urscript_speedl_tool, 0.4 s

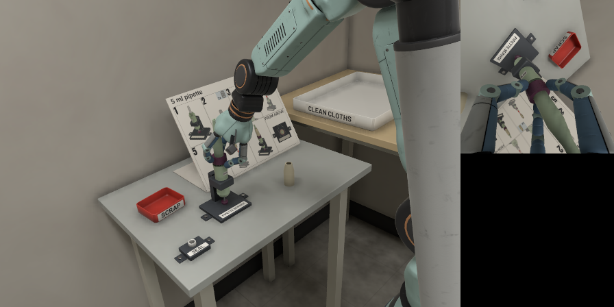R -68 434 825, -41 87 27, -72 -49 49, 35, tips 0 -25 145, 21 13 146, -22 15 147. Base. Camera 1351, -4 46 89, 100 10 0

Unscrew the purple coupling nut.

speedl(in_tool([-0.003, 0.004, 0.000, -0.01, 0.71, -1.23]), a=5)
rq_move(220)
set_thumb([0.000, 0.000, 0.000])
set_index([-0.003, 0.004, -0.001])
set_middle([0.000, 0.000, 0.000])
set_base([0.000, 0.000, 0.000])
